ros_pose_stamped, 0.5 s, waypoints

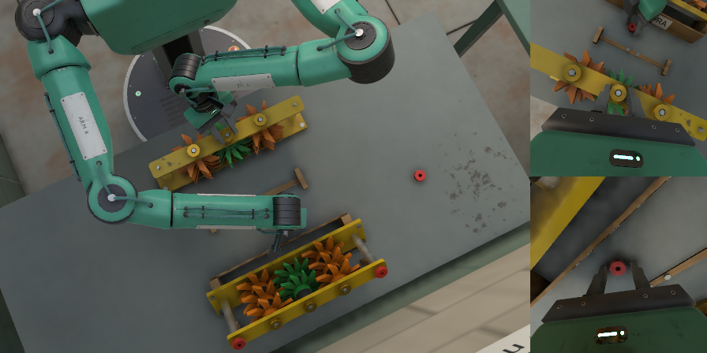R 640 42 17, 0 0 -100, -50 -86 -1, 44. L 400 2 159, 49 14 -86, 26 -96 -1, 31. Base. Camera 712 -60 1367, -14 8 -99, 43 90 1
right_pose: {position: {x: 0.6395, y: 0.0422, z: 0.0169}, orientation: {x: -0.965, y: 0.261, z: -0.002, w: 0.003}}
right_gripper: {position: 0.0436}
left_pose: {position: {x: 0.4005, y: 0.0020, z: 0.1591}, orientation: {x: -0.955, y: -0.128, z: -0.263, w: 0.039}}
left_gripper: {position: 0.0310}
base: {forward: 0.0000, left: 0.0000, turn_left: 0.000}

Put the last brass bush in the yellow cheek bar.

right_pose: {position: {x: 0.6399, y: 0.0420, z: 0.0145}, orientation: {x: -0.965, y: 0.261, z: -0.002, w: 0.002}}
left_pose: {position: {x: 0.4007, y: 0.0016, z: 0.1577}, orientation: {x: -0.946, y: -0.178, z: -0.265, w: 0.047}}
left_gripper: {position: 0.0000}
base: {forward: -0.0001, left: 0.0000, turn_left: 0.000}
